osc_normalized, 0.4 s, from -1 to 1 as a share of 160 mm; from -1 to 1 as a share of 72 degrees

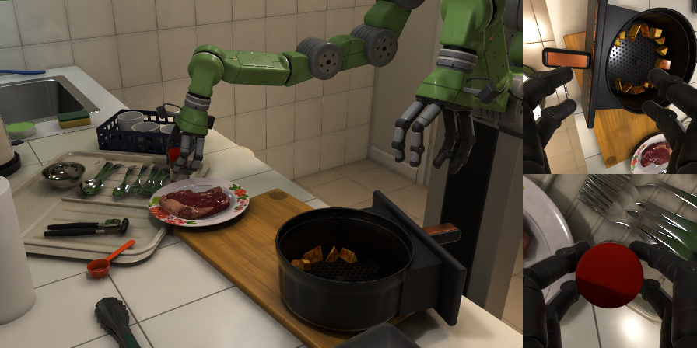R 720 -247 62, 32 -5 -95, -13 -99 1, 35, tips 19 -25 147, 18 26 146, -18 23 146, -18 -23 146. L 518 331 248, 33 10 -94, 94 -13 32, 70, tips 19 43 146, 18 -43 146, -18 -43 146, -18 43 147. Camera 1182 883 622, -47 -77 -44, -85 53 -1

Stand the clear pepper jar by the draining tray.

[0.001, 0.003, 0.026, 0.000, 0.000, 0.000, 0.28, 0.001, -0.049, -0.003, 0.000, 0.056, 0.003, 0.000, 0.060, 0.002, 0.000, -0.058, 0.002, 0.000, 0.000, 0.000, 0.000, 0.000, 0.000, -0.12, 0.000, 0.000, 0.000, 0.000, 0.000, 0.000, 0.000, 0.000, 0.000, 0.000, 0.000, 0.000]
